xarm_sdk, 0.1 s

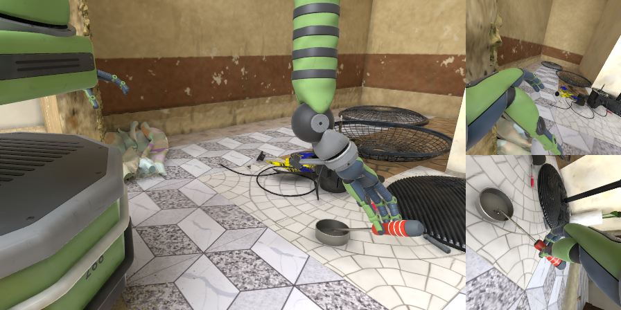R 223 -751 114, -46 -33 -82, 73 -66 -14, 19, tips 21 68 140, 23 103 143, 6 100 145. L 569 -5 306, -1 -77 -64, -95 22 -24, 118, tips 15 27 141, 23 -110 144, 6 -110 144. Camera -340 -573 452, 93 17 -33, 18 -98 0
right.set_servo_cartesian([223.1, -750.8, 113.7, -170.5, 33.4, 53.1])
right.set_gripper_position(136)
right.move_thumb(20.9, 67.6, 140.4)
right.move_index(23.3, 102.6, 143.3)
right.move_middle(6.2, 100.3, 144.9)
left.set_servo_cartesian([568.8, -5.1, 305.9, -159.6, -46.7, -118.0])
left.set_gripper_position(850)
left.move_thumb(15.1, 27.5, 140.9)
left.move_index(23.2, -110.2, 143.8)
left.move_middle(6.1, -110.3, 143.7)

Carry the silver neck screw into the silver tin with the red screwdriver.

right.set_servo_cartesian([225.2, -748.7, 119.2, -169.5, 35.5, 53.6])
right.set_gripper_position(29)
right.move_thumb(23.4, 89.6, 129.7)
right.move_index(23.1, 89.5, 144.2)
right.move_middle(6.5, 86.8, 144.1)
left.set_servo_cartesian([568.7, -5.2, 306.0, -159.6, -46.8, -118.1])
